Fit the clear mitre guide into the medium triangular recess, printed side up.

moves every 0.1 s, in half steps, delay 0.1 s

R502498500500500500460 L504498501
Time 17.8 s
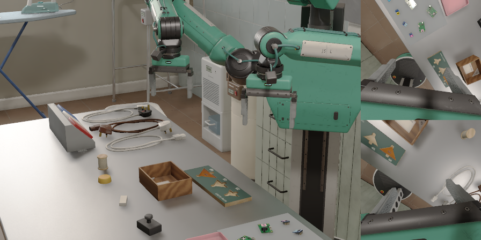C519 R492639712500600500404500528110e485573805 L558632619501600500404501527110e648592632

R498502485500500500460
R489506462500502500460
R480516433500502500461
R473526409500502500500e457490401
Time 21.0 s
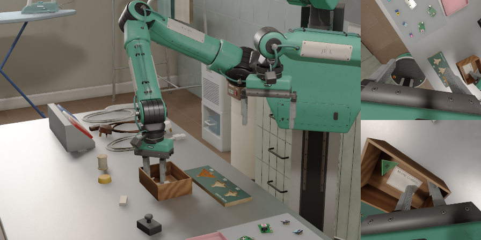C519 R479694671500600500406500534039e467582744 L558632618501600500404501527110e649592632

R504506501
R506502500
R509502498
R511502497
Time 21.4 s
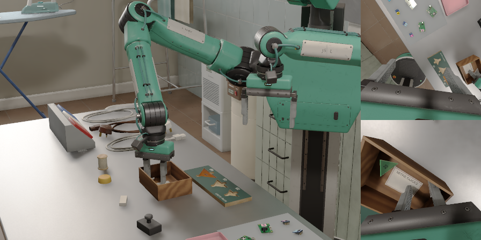C519 R479695671499600500406500534039e467582743 L558632619501600500404501527110e648592632

R513502497
R515502498
R515502500
R513502499
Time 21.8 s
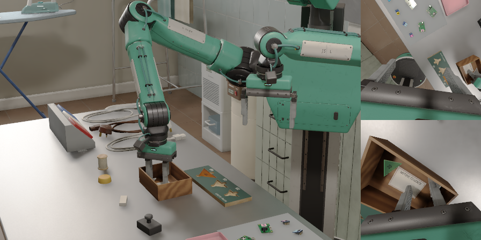C519 R481695670499600500406499534039e467582741 L558632619501600500404501527110e648592632

R513502497
R513502497
R513502497
R513502497
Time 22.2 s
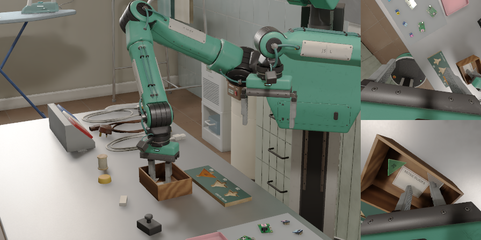C519 R483695669499600500406499534039e468581740 L558632619501600500404501527110e648592632

R513502497e504498484
R513502497
R515502498
R515502498
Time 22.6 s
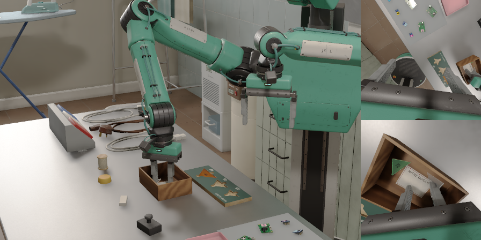C519 R485695668499600500406499534039e469580737 L558632619501600500404501527110e648592632

R513502499
R513502499
R513502497
R513500497
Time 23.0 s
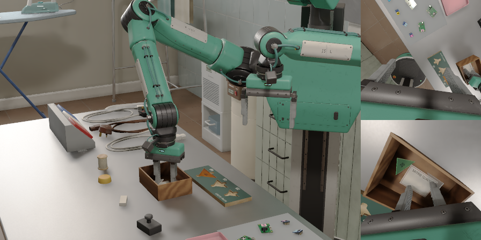C519 R487695667499600500406499534039e470579736 L558632619501600500404501527110e648592632

R509494498
R501488502
R484486513505500497500
R467490523509500496500
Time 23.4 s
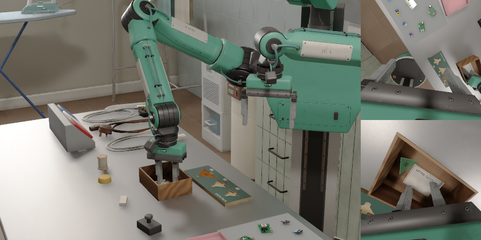C519 R488695667500600500406500534039e470579736 L558632618501600500404501527110e648592632

R463496524509500496500
R469500517509500498500
R485500509
R497500503
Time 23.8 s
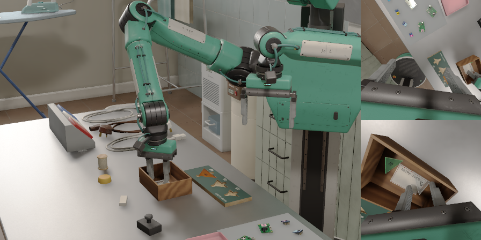C519 R481694671503600506406500534039e467582740 L558632619501600500404501527110e648592632

hold
R501498502500500500500
hold
hold
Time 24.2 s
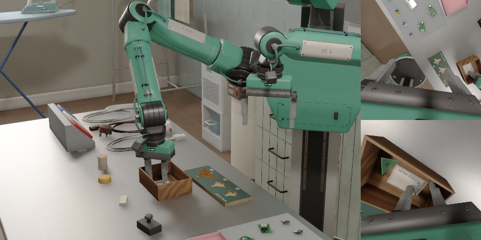C519 R481694671503600507406500534039e467582740 L558632618501600500404501527110e649592632

R502502500
R502506500
R501508502
R501504502
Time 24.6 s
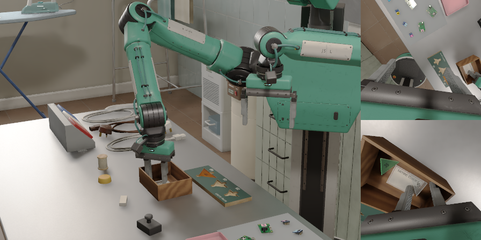C519 R480695671503600507406500534039e467582740 L558632619501600500404501527110e649592632

hold
R502498500500498500488
hold
R502498500500500500500
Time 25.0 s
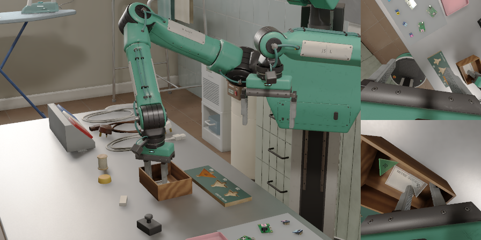C519 R480696671503600507406500534039e467583740 L558632619501600500404501527110e649592632

hold
hold
R501486502500500500496
R501470502
R504450501
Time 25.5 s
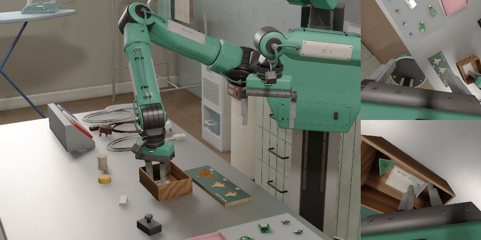C519 R480695671503600507406500534031e467583740 L558632618501600500404501527110e649592632

R504438501
R501440502
R501454502e510480511
R502474500e506488501
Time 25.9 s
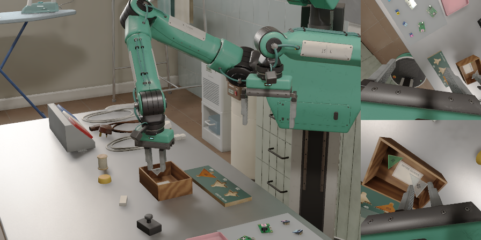C519 R480684671503600507406500534031e468579746 L558632619501600500404501527110e649592632

R502488500
hold
hold
R525496498498490500500
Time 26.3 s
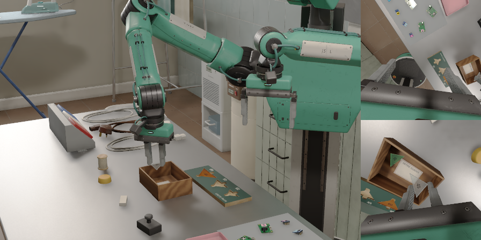C519 R480681671503600508406500534031e469577747 L558632618501600500404501527110e649592632

R549494494498478501500
R573494489497466503500
R590494487496458501500
R597496485494454499500
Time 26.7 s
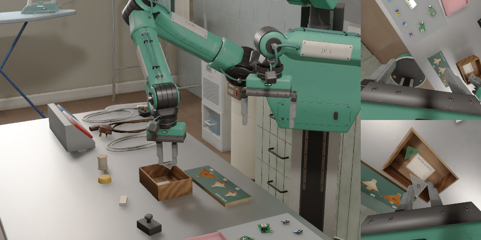C519 R492680669500600506401499516031e470575743 L558632618501600500404501527110e649592632

R597500485494452499500
R597508485494454499500e514502446
R594514486494454499500e508516442
R588528487495454497500e499536440
